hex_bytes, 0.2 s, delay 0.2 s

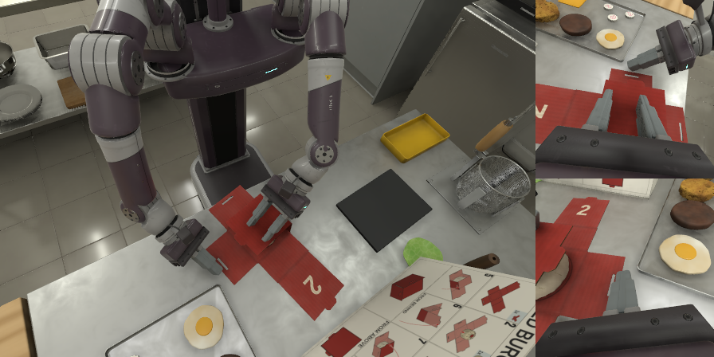R -79 695 171, 66 61 -44, -47 -11 -87, 0. L 24 632 249, -55 64 -54, -70 0 71, 39. Base. Camera 714, 5 85 52, 100 -6 0

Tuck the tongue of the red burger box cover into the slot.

800800800800800800FFF8058007FC80080080094F800800800
